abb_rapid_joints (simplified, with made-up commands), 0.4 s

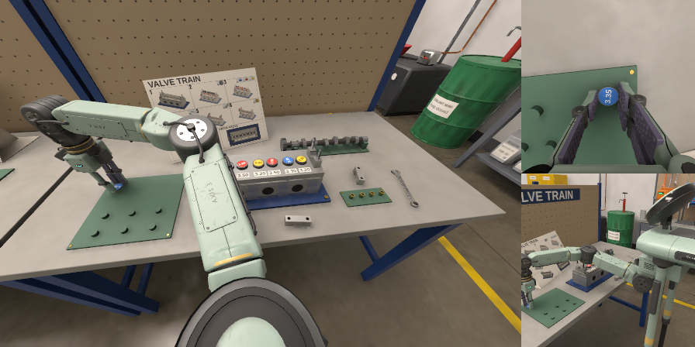R joints -9 105 -92 68 -75 94 -8, 682 427 26, 0 0 -100, 99 -10 0, 29. Torso joints 587. Base. Head -7 45. Camera 237 -10 460, 70 -9 -70, -12 -99 0
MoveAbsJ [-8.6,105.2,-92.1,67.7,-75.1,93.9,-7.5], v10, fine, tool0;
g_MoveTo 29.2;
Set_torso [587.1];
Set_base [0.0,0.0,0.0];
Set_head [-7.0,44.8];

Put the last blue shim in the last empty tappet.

MoveAbsJ [-4.3,109.1,-88.8,70.8,-72.2,97.2,-8.0], v150, fine, tool0;
g_MoveTo 26.6;
Set_head [-6.9,44.7];
